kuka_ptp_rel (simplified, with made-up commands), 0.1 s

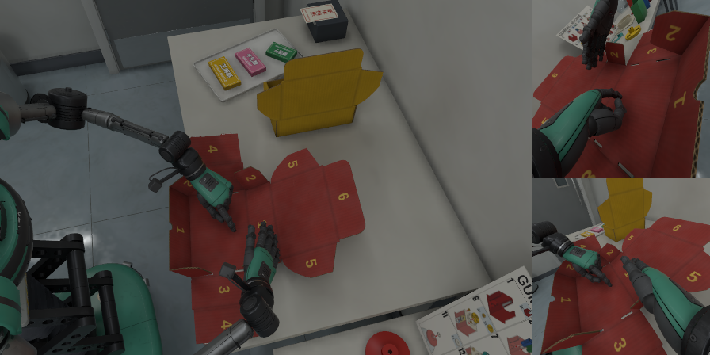R joints 39 34 -21 85 89 -76 -3, 521 -131 859, -40 59 -70, 83 56 -1, 29, tips 55 104 75, 27 143 97, 4 153 102, -18 145 97, -40 123 85. L joints 48 35 -53 99 57 -54 -9, 519 33 784, 6 -8 -100, -57 82 -9, 0, tips 32 -78 94, 29 -110 121, 6 -40 64, -10 -37 58, -22 -38 55. Torso joints 219. Base. Camera 450 -546 1842, 18 51 -84, 94 -33 0

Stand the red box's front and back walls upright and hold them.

R: PTP_REL {A1 -2.47, A2 0.47, A3 0.87, A4 2.28, A5 0.32, A6 1.27, A7 -2.27}
R: GRIP(29.4)
R: SET_thumb({thumb_x 1.0, thumb_y -0.6, thumb_z -0.1})
